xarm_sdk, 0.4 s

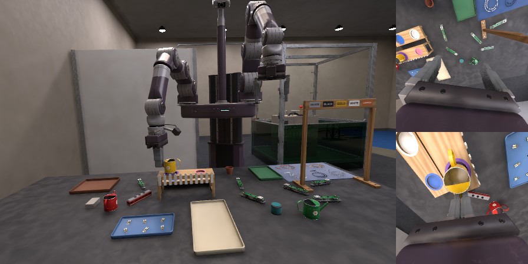R 515 -106 132, -1 1 -100, 98 19 -1, 5. L 341 302 373, 0 0 -100, 0 100 0, 94. Base. Camera 1123 322 352, -91 -38 -13, -38 92 -3
right.set_servo_cartesian([515.3, -105.6, 131.7, -179.2, -0.5, 101.2])
right.set_gripper_position(46)
left.set_servo_cartesian([340.9, 302.0, 372.9, -179.9, -0.1, 180.0])
left.set_gripper_position(850)
base.move(0.0, 0.0, 0.0)

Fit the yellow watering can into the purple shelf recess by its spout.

right.set_servo_cartesian([514.7, -103.1, 121.6, -179.2, -0.5, 101.2])
right.set_gripper_position(1)
left.set_servo_cartesian([340.8, 301.9, 372.9, -180.0, -0.1, 180.0])
